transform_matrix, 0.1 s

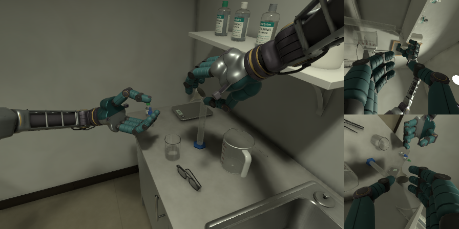R 898 -63 327, 43 65 -62, 2 68 73, 46, tips 0 -37 231, 37 35 234, 0 37 234, -37 35 234. L 853 144 233, 12 -94 32, 8 33 94, 44, tips 0 37 232, 37 -35 235, 0 -35 235, -37 -35 235. Camera 244 -217 627, 79 33 -51, 39 -92 2
right matrix: -0.903 0.015 0.429 0.898 0.323 0.684 0.654 -0.063 -0.284 0.729 -0.623 0.327; gripper: 0.046; thumb: 0.000 -0.037 0.231; index: 0.037 0.035 0.234; middle: 0.000 0.037 0.234; ring: -0.037 0.035 0.234
left matrix: 0.989 0.081 0.120 0.853 0.086 0.334 -0.939 0.144 -0.116 0.939 0.323 0.233; gripper: 0.044; thumb: 0.000 0.037 0.232; index: 0.037 -0.035 0.235; middle: 0.000 -0.035 0.235; ring: -0.037 -0.035 0.235

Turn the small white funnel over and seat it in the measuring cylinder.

right matrix: -0.898 -0.021 0.440 0.919 0.249 0.800 0.545 -0.060 -0.364 0.599 -0.713 0.330; gripper: 0.031; thumb: 0.000 -0.036 0.231; middle: 0.000 0.034 0.234
left matrix: 0.990 0.080 0.115 0.853 0.082 0.337 -0.938 0.145 -0.113 0.938 0.327 0.233
